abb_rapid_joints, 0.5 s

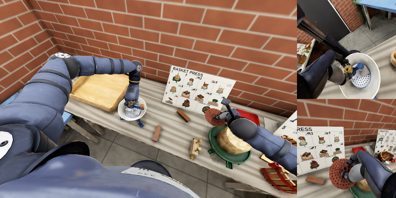R joints 36 62 -65 126 14 -75 120, 488 -256 998, 29 30 -91, 72 -70 0, 7, tips 15 32 124, 15 62 125, 7 45 63, -10 43 56, -22 41 51. L joints 78 36 -106 77 111 -93 -140, 455 236 955, 0 -1 -100, 100 5 0, 22, tips 18 -29 124, 25 -66 125, 7 -67 125, -10 -42 56, -22 -42 51. Torso joints 842. Base. Head 17 55. Camera 119 21 1543, 55 17 -82, 29 -96 0
T_ROB_R: MoveAbsJ [36.1,62.2,-64.7,125.9,14.0,-75.4,120.3], vmax, fine, tool0;
T_ROB_R: g_MoveTo 6.8;
T_ROB_R: Set_thumb [15.3,31.7,124.5];
T_ROB_R: Set_index [15.3,62.1,125.0];
T_ROB_R: Set_middle [6.5,44.8,62.9];
T_ROB_R: Set_ring [-9.7,42.7,56.2];
T_ROB_R: Set_little [-21.6,41.4,51.0];
T_ROB_L: MoveAbsJ [78.0,36.3,-105.8,76.9,111.0,-92.9,-139.6], vmax, fine, tool0;
T_ROB_L: g_MoveTo 22.2;
T_ROB_L: Set_thumb [17.6,-29.3,124.0];
T_ROB_L: Set_index [25.0,-66.3,125.1];
T_ROB_L: Set_middle [6.9,-66.6,124.9];
T_ROB_L: Set_ring [-9.9,-42.1,55.9];
T_ROB_L: Set_little [-21.8,-41.6,50.6];
Set_torso [842.0];
Set_base [0.0,0.0,0.0];
Set_head [17.0,55.0];

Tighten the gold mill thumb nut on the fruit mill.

T_ROB_R: MoveAbsJ [36.1,62.2,-64.7,125.9,14.0,-75.3,120.3], vmax, fine, tool0;
T_ROB_R: g_MoveTo 0.0;
T_ROB_R: Set_thumb [16.8,42.7,121.4];
T_ROB_R: Set_index [16.7,50.5,121.2];
T_ROB_R: Set_middle [6.5,44.4,63.0];
T_ROB_R: Set_ring [-9.8,43.0,56.1];
T_ROB_R: Set_little [-21.1,41.1,51.5];
T_ROB_L: MoveAbsJ [81.1,30.5,-111.7,84.1,95.4,-99.0,-163.6], vmax, fine, tool0;
T_ROB_L: g_MoveTo 7.3;
T_ROB_L: Set_thumb [20.6,-67.4,105.8];
T_ROB_L: Set_index [20.9,-46.2,118.1];
T_ROB_L: Set_middle [5.7,-47.7,116.8];
T_ROB_L: Set_ring [-10.4,-41.5,56.7];
T_ROB_L: Set_little [-21.4,-41.7,50.4];
Set_base [0.0,0.1,0.0];
